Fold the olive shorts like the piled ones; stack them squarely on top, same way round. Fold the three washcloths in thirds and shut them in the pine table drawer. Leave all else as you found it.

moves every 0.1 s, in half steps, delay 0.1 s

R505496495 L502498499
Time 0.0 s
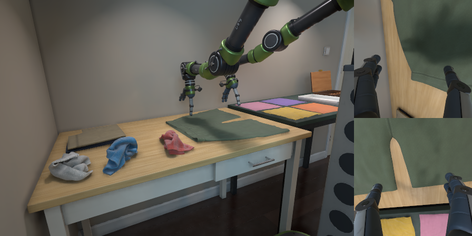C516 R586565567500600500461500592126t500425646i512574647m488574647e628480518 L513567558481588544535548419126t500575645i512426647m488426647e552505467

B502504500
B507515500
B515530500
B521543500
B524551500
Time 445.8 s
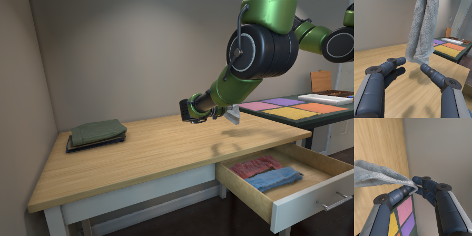C516 R569495505454553572479415549000t500495642i512507644m488507644e633496413 L547551468532514594595500468030t500524645i512477647m488477647e545500354

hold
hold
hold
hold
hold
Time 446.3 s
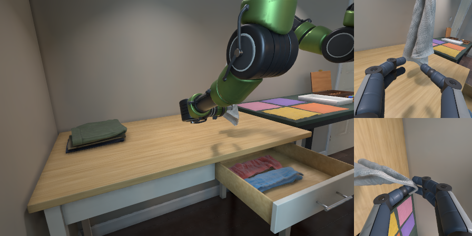C516 R569495505454553572479415549000t500495642i512507644m488507644e633496413 L547551468532514594595500468030t500524645i512477647m488477647e545500354

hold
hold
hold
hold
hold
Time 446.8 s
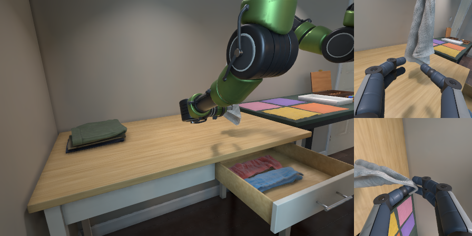C516 R569495505454553572479415549000t500495642i512507644m488507644e633496413 L547551468532514594595500468030t500524645i512477647m488477647e545500354

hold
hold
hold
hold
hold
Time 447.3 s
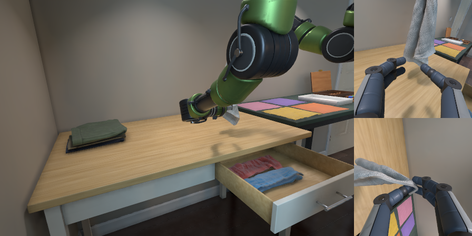C516 R569495505454553572479415549000t500495642i512507644m488507644e633496413 L547551468532514594595500468030t500524645i512477647m488477647e545500354

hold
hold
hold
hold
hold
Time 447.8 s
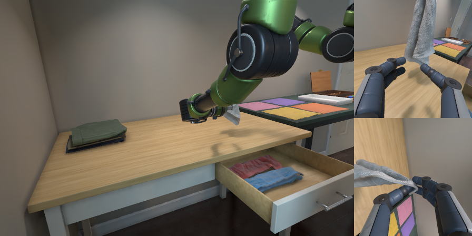C516 R569495505454553572479415549000t500495642i512507644m488507644e633496413 L547551468532514594595500468030t500524645i512477647m488477647e545500354

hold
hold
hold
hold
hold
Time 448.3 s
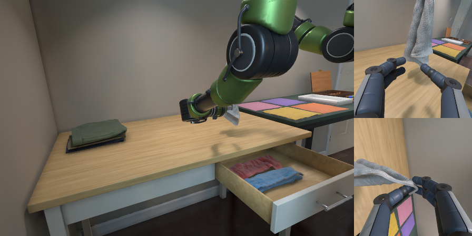C516 R569495505454553572479415549000t500495642i512507644m488507644e633496413 L547551468532514594595500468030t500524645i512477647m488477647e545500354

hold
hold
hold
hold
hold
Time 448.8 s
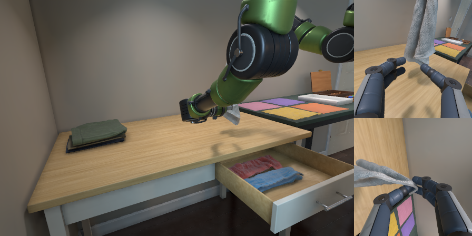C516 R569495505454553572479415549000t500495642i512507644m488507644e633496413 L547551468532514594595500468030t500524645i512477647m488477647e545500354

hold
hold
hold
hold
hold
